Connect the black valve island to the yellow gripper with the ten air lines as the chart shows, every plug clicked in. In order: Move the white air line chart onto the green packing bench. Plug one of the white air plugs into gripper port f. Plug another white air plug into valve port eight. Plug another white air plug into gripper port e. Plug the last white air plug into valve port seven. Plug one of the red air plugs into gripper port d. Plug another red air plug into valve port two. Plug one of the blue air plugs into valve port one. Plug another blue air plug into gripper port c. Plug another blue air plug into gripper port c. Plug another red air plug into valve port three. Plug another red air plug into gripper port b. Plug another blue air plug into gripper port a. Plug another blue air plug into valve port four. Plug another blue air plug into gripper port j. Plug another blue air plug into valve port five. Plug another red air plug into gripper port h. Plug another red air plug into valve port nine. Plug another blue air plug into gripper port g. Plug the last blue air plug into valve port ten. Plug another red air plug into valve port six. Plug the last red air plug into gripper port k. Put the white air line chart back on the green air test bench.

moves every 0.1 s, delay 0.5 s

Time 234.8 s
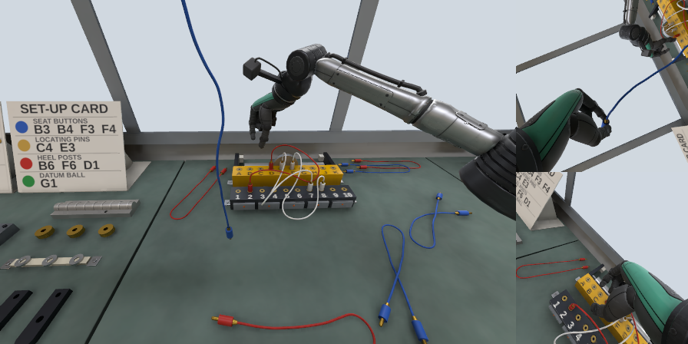C535 R497556366485598492455500589022t515521625i515572626m506544574r491541566l479539559e576530292 L465459318436534569426500432004t517468624i517444626m507455563r490457556l478458551e410488262

hold
R501500492499502503500 L500498499
R503500483497504506500 L500495500
R507500470496507509500 L501491500
R510500459495510512500 L501489499
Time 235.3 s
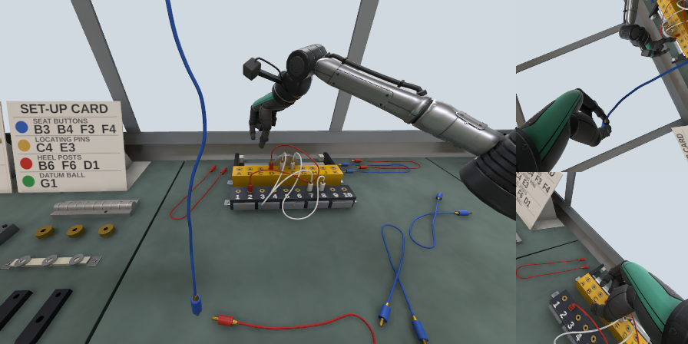C535 R497556366485598492455500589022t515521625i515572626m506544574r491541566l479539559e576530292 L465459318436534569426500432004t517468624i517444626m507455563r490457556l478458551e410488262

R511503451494511515500e545509475 L501489499
R511507448494511516500e544511471 L501493500
R510514448495511515500e542513467 L500503500
R510521451495512515500e538515465 L500513500
R508527458496511516500e532516465 L499523500
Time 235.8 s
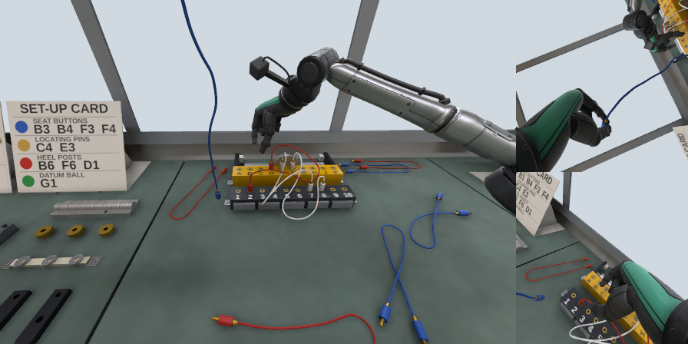C535 R499556354471595490465500594022t515521625i515572626m506544574r491541566l479539559e588533287 L465456318436534569426500432004t517468624i517444626m507455563r490457556l478458551e412487261

R507530465497510515500 L499528501
R504525476498507511500 L500526500
R502518486498505507500 L500523500500500500500
R501510494 L500520500
R500504498499500501500 L500518500e493505500
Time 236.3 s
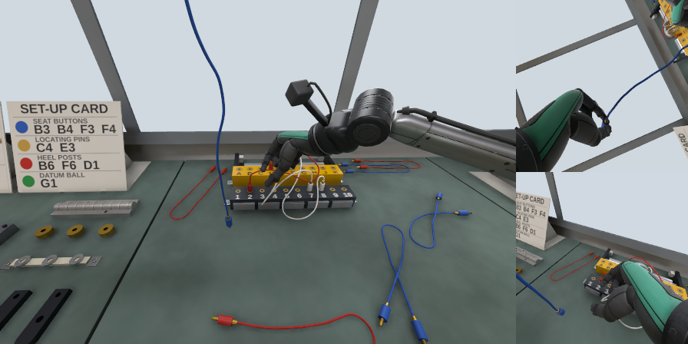C535 R503565328443582493486500599022t515521625i515572626m506544574r491541566l479539559e609540270 L465460318436534569426500432004t517468624i517444626m507455563r490457556l478458551e410488262

L500516500e493504499
R500500500500500500500 L500515500
R500500500 L500512500
L499507500
L499503500
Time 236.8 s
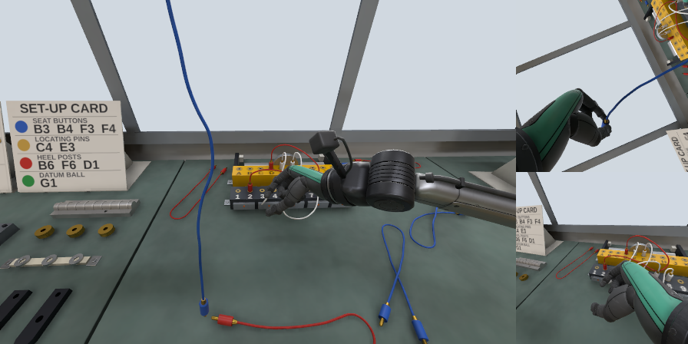C535 R504572321433574496495501600022t515521625i515572626m506544574r491541566l479539559e615544262 L466472318436533570426500433004t517468624i517444626m507455563r490457556l478458551e405493264

hold
Lt501486496i502517493
hold
hold
hold
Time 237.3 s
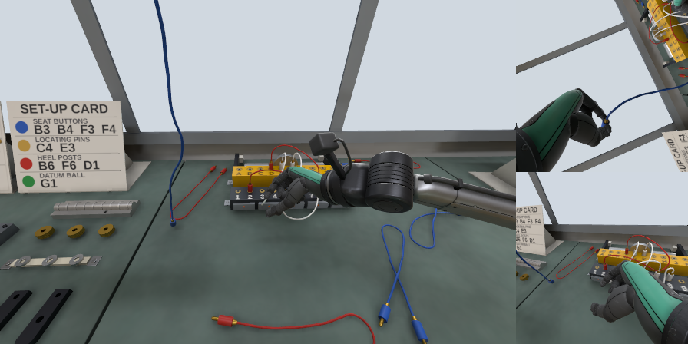C535 R504573321433574496495501600022t515521625i515572626m506544574r491541566l479539559e615544262 L465478318436533570426500433004t517468624i517444626m507455563r490457556l478458551e403496264

hold
hold
hold
hold
hold
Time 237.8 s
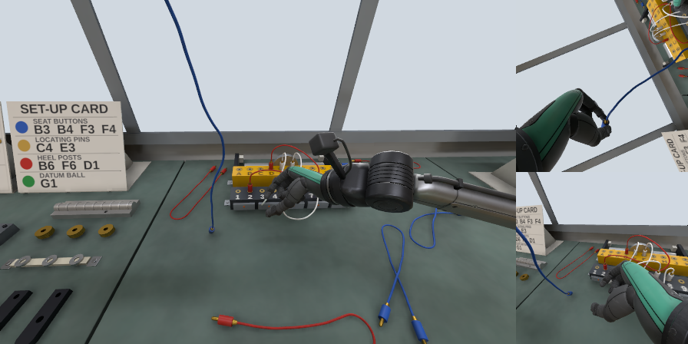C535 R504573322433574496495501600022t515521625i515572626m506544574r491541566l479539559e615544262 L465478318436534569426500432004t516468624i516444626m507455563r490457556l478458551e403496264

hold
hold
hold
hold
hold
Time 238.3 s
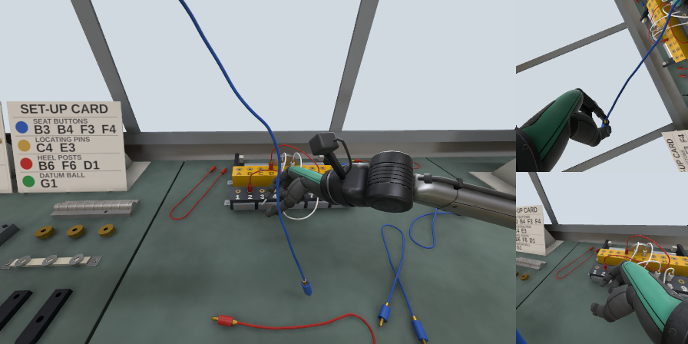C535 R504573322433574496495501600022t515521625i515572626m506544574r491541566l479539559e615544262 L465478318436534569426500432004t516468624i516444626m507455563r490457556l478458551e403496264

hold
hold
hold
hold
hold
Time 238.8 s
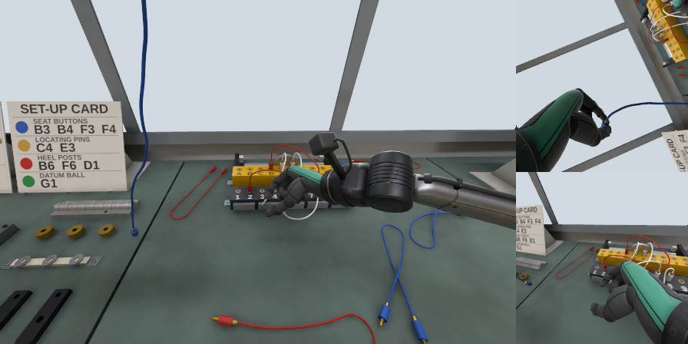C535 R504573322433574496495501600022t515521625i515572626m506544574r491541566l479539559e615544262 L465478318436534569426500432004t516468624i516444626m507455563r490457556l478458551e403496264

hold
hold
hold
hold
hold
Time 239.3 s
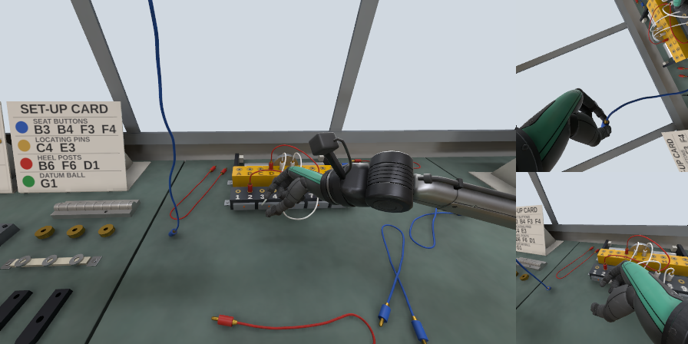C535 R504573322433574496495501600022t515521625i515572626m506544574r491541566l479539559e615544262 L465478318436534569426500432004t516468624i516444626m507455563r490457556l478458551e403496264

hold
hold
hold
hold
hold
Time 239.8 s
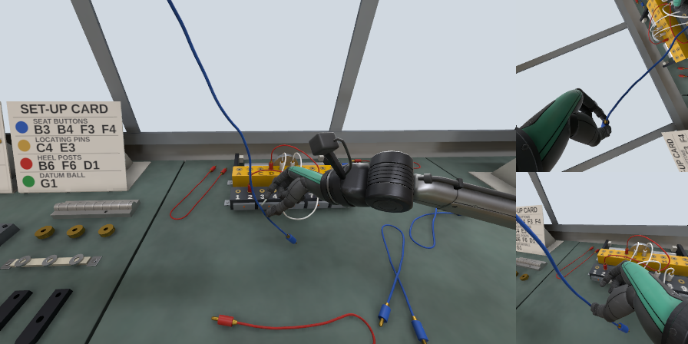C535 R504573322433574496495501600022t515521625i515572626m506544574r491541566l479539559e615544262 L465478318436534569426500432004t516468624i516444626m507455563r490457556l478458551e403496264

hold
hold
hold
hold
hold
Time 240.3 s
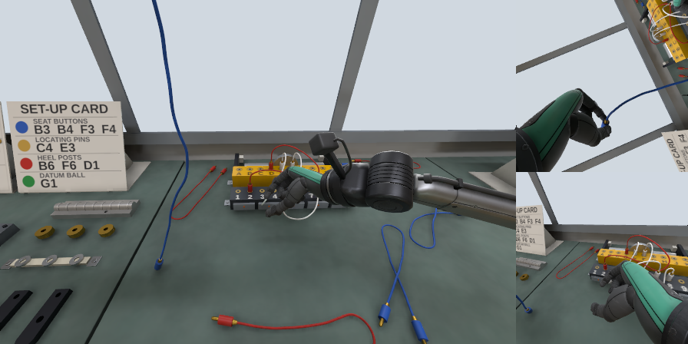C535 R504573322433574496495501600022t515521625i515572626m506544574r491541566l479539559e615544262 L465478318436534569426500432004t516468624i516444626m507455563r490457556l478458551e403496264

hold
hold
hold
hold
hold
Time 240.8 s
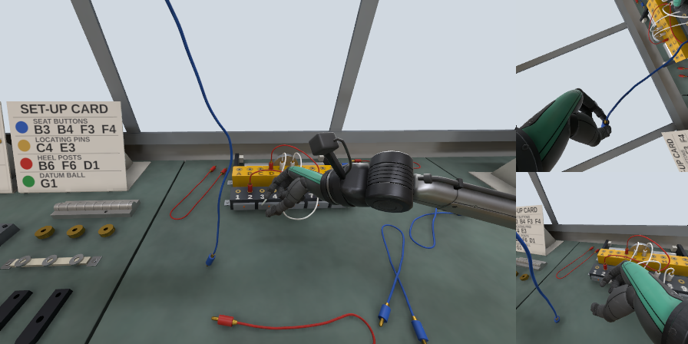C535 R504573322433574496495501600022t515521625i515572626m506544574r491541566l479539559e615544262 L465478318436534569426500432004t516468624i516444626m507455563r490457556l478458551e403496264

hold
hold
hold
hold
Lt501484495i502516494
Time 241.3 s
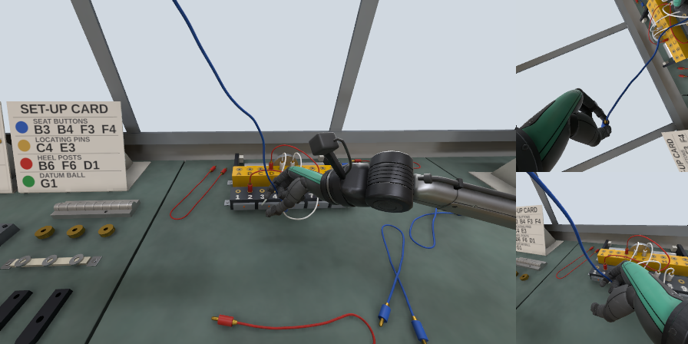C535 R504573322433574496495501600022t515521625i515572626m506544574r491541566l479539559e615544262 L465478318436534569426500432004t516468624i516444626m507455563r490457556l478458551e403496264

hold
hold
hold
hold
hold
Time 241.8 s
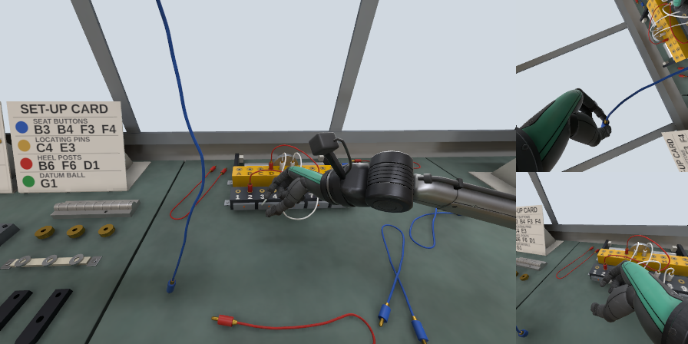C535 R504573322433574496495501600022t515521625i515572626m506544574r491541566l479539559e615544262 L465478318436534569426500432004t516468624i516444626m507455563r490457556l478458551e403496264

hold
hold
hold
hold
hold
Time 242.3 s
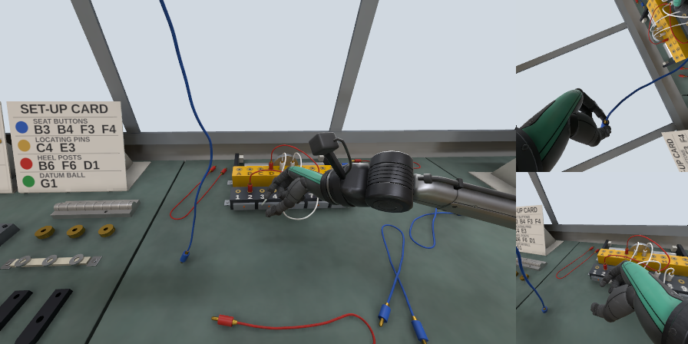C535 R504573322433574496495501600022t515521625i515572626m506544574r491541566l479539559e615544262 L465478318436534569426500432004t515468624i516444626m507455563r490457556l478458551e403496264

hold
hold
hold
hold
hold
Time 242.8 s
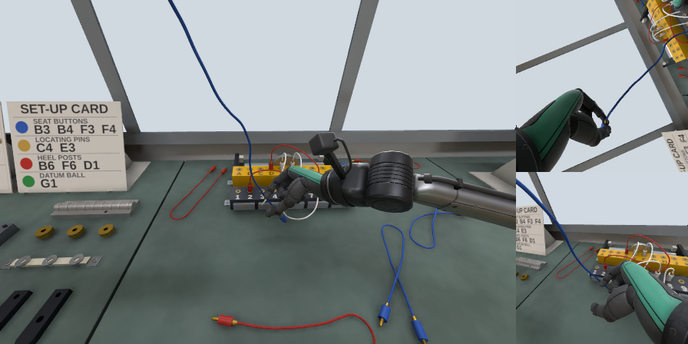C535 R504573322433574496495501600022t515521625i515572626m506544574r491541566l479539559e615544262 L465478318436534569426500432004t515468624i516444626m507455563r490457556l478458551e403496264

hold
hold
hold
hold
hold
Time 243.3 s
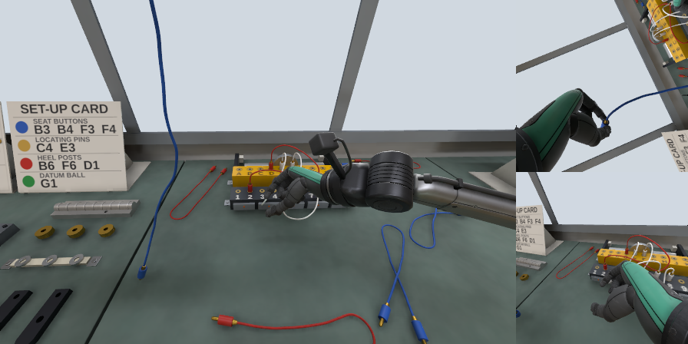C535 R504573322433574496495501600022t515521625i515572626m506544574r491541566l479539559e615544262 L465478318436534569426500432004t515468624i516444626m507455563r490457556l478458551e403496264

hold
hold
hold
hold
hold
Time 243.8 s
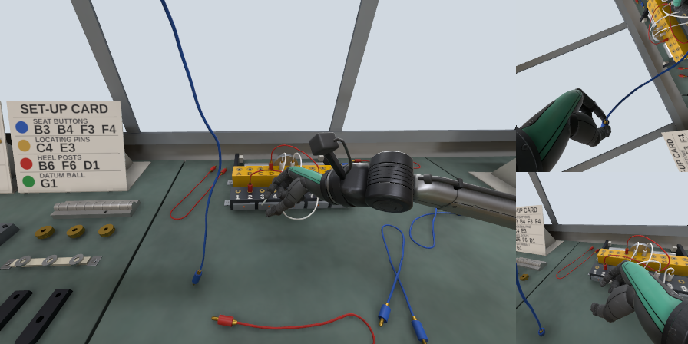C535 R504573322433574496495501600022t515521625i515572626m506544574r491541566l479539559e615544262 L465478318436534569426500432004t515468624i516444626m507455563r490457556l478458551e403496264

hold
hold
L500503499
L500505499
L500504500
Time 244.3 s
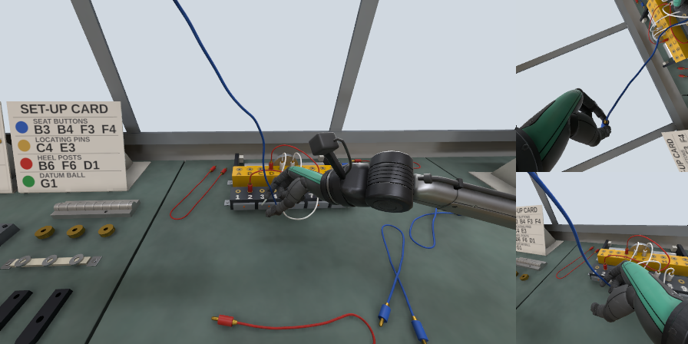C535 R504573322433574496495501600022t515521625i515572626m506544574r491541566l479539559e615544262 L465478318436534569426500432004t515468624i516444626m507455563r490457556l478458551e403496264

hold
hold
hold
hold
hold
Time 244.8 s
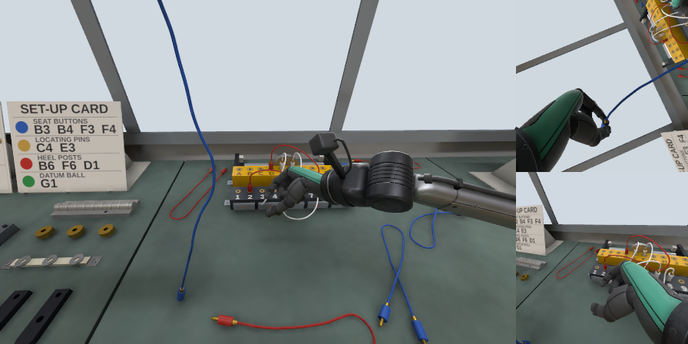C535 R504573322433574496495501600022t515521625i515572626m506544574r491541566l479539559e615544262 L465479318436534569426500432004t515468624i516444626m507455563r490457556l478458551e403496264

hold
hold
hold
hold
hold
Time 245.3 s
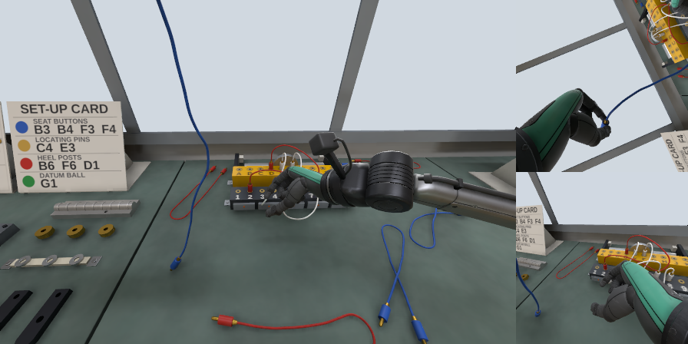C535 R504573322433574496495501600022t515521625i515572626m506544574r491541566l479539559e615544262 L465480318436534569426500432004t515468624i516444626m507455563r490457556l478458551e403496264

hold
hold
hold
hold
hold
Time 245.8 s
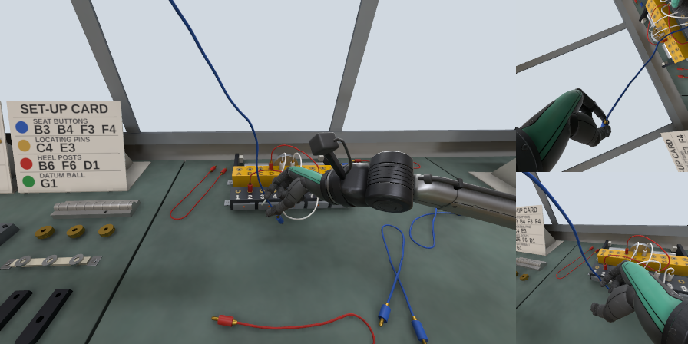C535 R504573322433574496495501600022t515521625i515572626m506544574r491541566l479539559e615544262 L465480318436534569426500432004t515468624i516444626m507455563r490457556l478458551e403496264

hold
hold
hold
hold
hold
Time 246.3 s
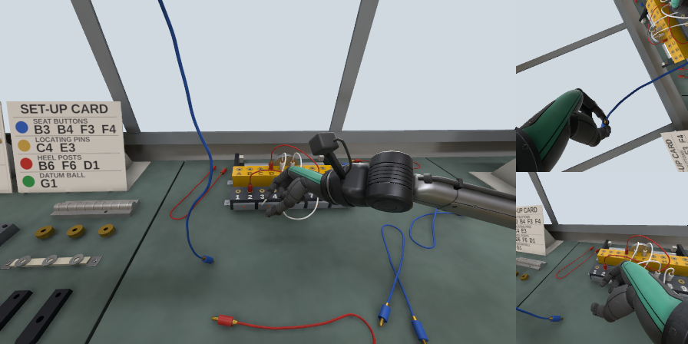C535 R504573322433574496495501600022t515521625i515572626m506544574r491541566l479539559e615544262 L465480318436534569426500432004t515468624i516444626m507455563r490457556l478458551e403496264

hold
hold
hold
hold
hold
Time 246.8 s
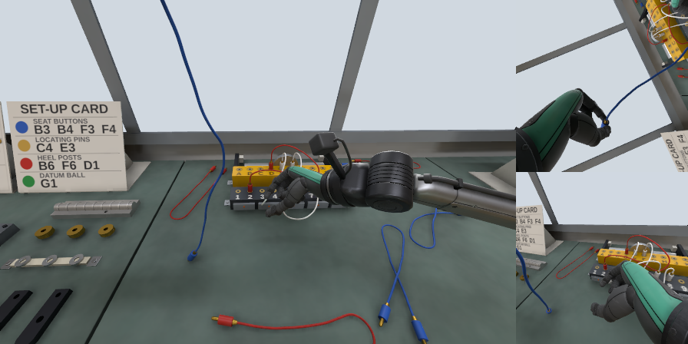C535 R504573322433574496495501600022t515521625i515572626m506544574r491541566l479539559e615544262 L465480318436534569426500432004t515468624i516444626m507455563r490457556l478458551e403496264

hold
hold
hold
hold
hold
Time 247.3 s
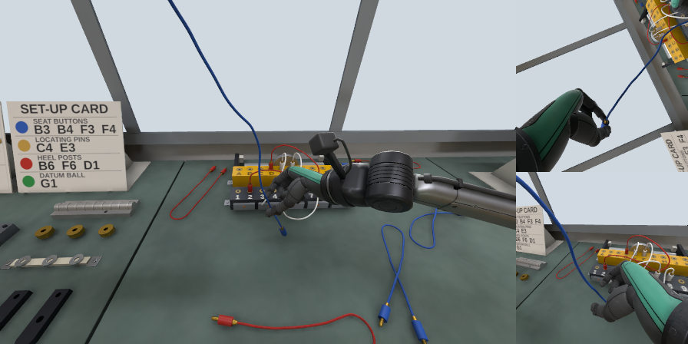C535 R504573322433574496495501600022t515521625i515572626m506544574r491541566l479539559e615544262 L465480318436534569426500432004t515468624i516444626m507455563r490457556l478458551e403496264

hold
hold
hold
hold
hold
